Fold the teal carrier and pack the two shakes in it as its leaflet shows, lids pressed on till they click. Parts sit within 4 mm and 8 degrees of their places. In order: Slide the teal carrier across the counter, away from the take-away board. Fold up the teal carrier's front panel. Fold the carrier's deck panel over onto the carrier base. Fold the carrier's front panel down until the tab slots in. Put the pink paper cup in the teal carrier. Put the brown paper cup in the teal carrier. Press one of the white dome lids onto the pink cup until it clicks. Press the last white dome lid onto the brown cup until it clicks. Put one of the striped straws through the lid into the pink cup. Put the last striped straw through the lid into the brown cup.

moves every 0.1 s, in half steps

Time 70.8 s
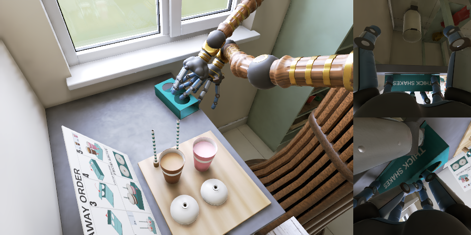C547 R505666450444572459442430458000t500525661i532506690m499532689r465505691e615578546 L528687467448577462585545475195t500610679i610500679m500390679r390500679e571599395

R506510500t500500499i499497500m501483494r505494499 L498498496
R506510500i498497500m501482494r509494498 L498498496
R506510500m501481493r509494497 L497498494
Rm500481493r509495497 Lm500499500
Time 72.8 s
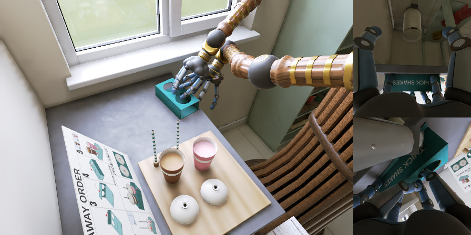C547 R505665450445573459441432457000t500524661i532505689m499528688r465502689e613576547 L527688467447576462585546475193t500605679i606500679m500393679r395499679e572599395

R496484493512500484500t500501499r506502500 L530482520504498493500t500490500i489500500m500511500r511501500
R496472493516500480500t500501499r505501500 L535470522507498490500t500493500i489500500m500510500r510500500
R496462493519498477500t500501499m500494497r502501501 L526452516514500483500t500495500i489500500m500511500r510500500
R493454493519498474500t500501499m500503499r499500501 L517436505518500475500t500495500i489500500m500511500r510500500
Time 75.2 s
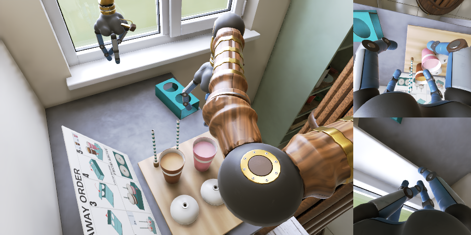C547 R435626467500600500404500472000t500529660i532505689m499536690r468503689e532533501 L528631384493600496599506485110t500565679i564500679m500436679r436500679e530566284

Rm500498500 L489462404504500493500e539486403
Rt500501499m500498500 L489468404504498493500e545488405
Rt500502498 L490490406501498493500e550498412
Rm500498500 L492516418503500494500e551510425
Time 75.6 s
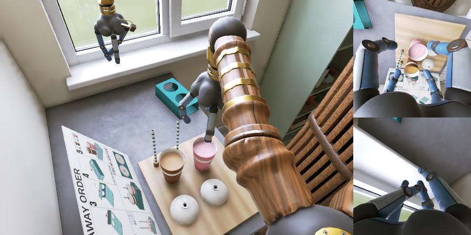C547 R435626467500600500404500471000t500528660i532505689m499536690r468503689e532533501 L525625364498600499599502486110t500565679i564500679m500436679r436500679e541564262

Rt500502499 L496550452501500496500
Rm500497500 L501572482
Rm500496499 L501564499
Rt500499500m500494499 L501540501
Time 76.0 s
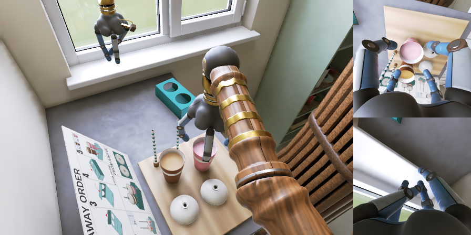C547 R435626466500600500404500471000t500528660i532505689m499538691r468503689e532533501 L525638357501600500599500485110t500565679i564500679m500435679r435500679e547571256

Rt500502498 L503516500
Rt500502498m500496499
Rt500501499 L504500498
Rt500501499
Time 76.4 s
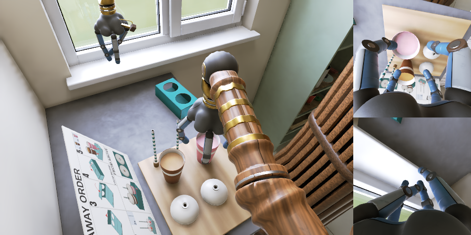C547 R435626467500600500404500471000t500528660i532505689m499536690r468503689e532533501 L525640357500600500599500485110t500565679i564500679m500435679r435500679e547573256

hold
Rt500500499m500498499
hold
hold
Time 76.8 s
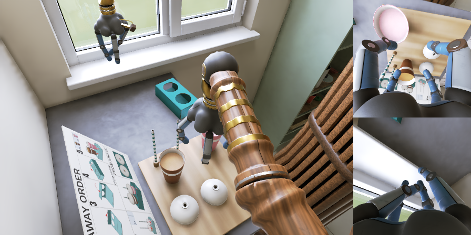C547 R435626467500600500404500471000t500527660i532505689m499535690r468503689e532533501 L525641357500600500599500486110t500565679i564500679m500435679r435500679e547573256

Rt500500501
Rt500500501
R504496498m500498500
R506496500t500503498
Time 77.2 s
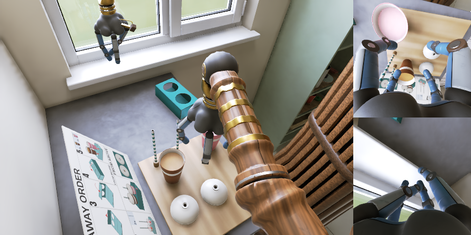C547 R435626467500600500404500471000t500527661i532505689m499535690r468503689e532533501 L525640357500600500599500485110t500565679i564500679m500435679r435500679e547573256

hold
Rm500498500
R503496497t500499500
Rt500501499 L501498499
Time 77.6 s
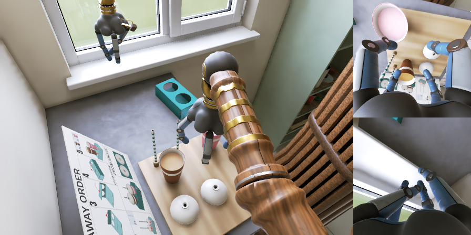C547 R435626467500600500404500471000t500528661i532505689m499537690r468503689e533533501 L525640358500600500599500485110t500565679i564500679m500435679r435500679e547573256

Rt500502498m500496499 L501488499
Rt500501499m500496499 L501472499
Rt500503498 L506452508e486476506
Rt500502498 L513434521e475464518
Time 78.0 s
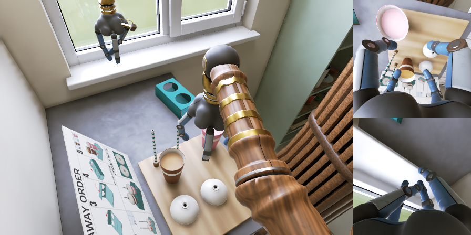C547 R435626467500600500404500471000t500527661i532505689m499536690r468503689e533533501 L525635358500600500599500486110t500565679i564500679m500435679r435500679e546570256

Rm500497500 L521454545
Rt500502498m500497500 L530500573
L535532585500500500500
Rt500502498m500496499 L535540582e467528576
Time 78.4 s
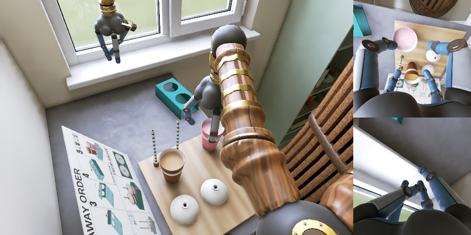C547 R435626467500600500404500471000t500527661i532505689m499537691r468503689e533533501 L531632373500600500599500486110t500565679i564500679m500435679r435500679e538570269

L526540557
L513538524
Rt500501499m500496499 L506526503
L503510497
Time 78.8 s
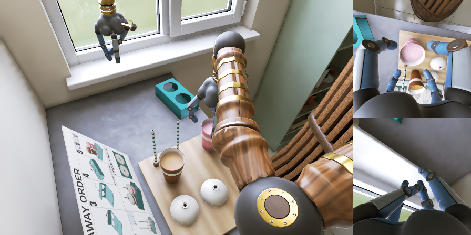C547 R435626467500600500404500471000t500527661i532505689m499536690r468503689e533532501 L534640381500600499599500486110t500565679i564500679m500435679r435500679e535575277

Rt500500499m500497499
Rt500500499
hold
Rt500503498m500499499
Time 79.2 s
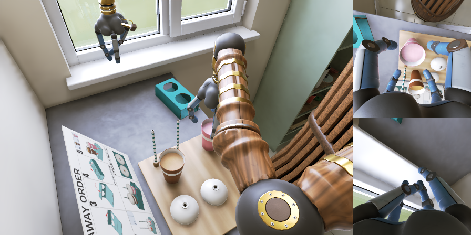C547 R435626467500600500404500471000t500526661i532505689m499535690r468503689e533533501 L534640381500600500599500486110t500565679i564500679m500435679r435500679e535575277

Rt500503497
Rm500499500
Rt500499501m500498500
Rt500497503m500497500
Rm500499500
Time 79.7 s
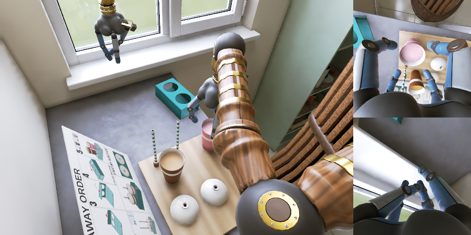C547 R435626467500600500404500471000t500526661i532505689m499535690r468503689e533533501 L534640381500600500599500486110t500565679i564500679m500435679r435500679e535575277

Rt500501499m500498500 L504506498
Rt500501499m500498500 L506516497
L504528496
Rt500501499m500496499 L503540497
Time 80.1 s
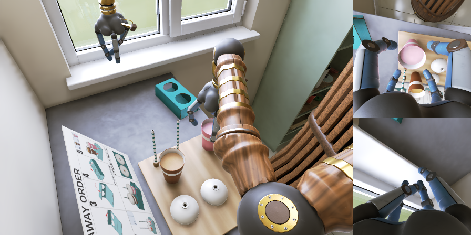C547 R435626467500600500404500471000t500526661i532505689m499536690r468503689e533533501 L534645380500600500599500486110t500565679i564500679m500435679r435500679e536577277

L504540498e507516498
L501528499
L503516497
hold
